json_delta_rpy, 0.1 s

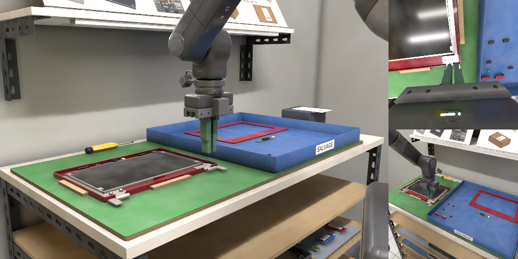R 497 -223 860, 0 0 -100, -38 -93 0, 6. Base. Camera 179 532 1064, 42 -89 -20, -91 -42 0

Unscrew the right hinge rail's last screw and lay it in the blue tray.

{"arm": {"position": {"x": -12.4, "y": -16.9, "z": 5.2}, "rotation": {"roll": 0.1, "pitch": 0.0, "yaw": -1.2}, "grip": 0.00}}
